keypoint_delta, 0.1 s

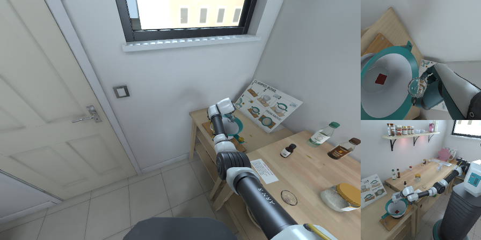R 339 522 615, 60 80 0, 0 0 100, 34, tips 16 13 125, 15 80 125, 7 45 62, -10 43 56, -22 41 51. Base. Head 0 41. Camera 719, 0 66 75, 100 0 0

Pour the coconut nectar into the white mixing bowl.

R522491502463521509468521478t501513499i501487499m500500500r500500500l501500500 B500500500
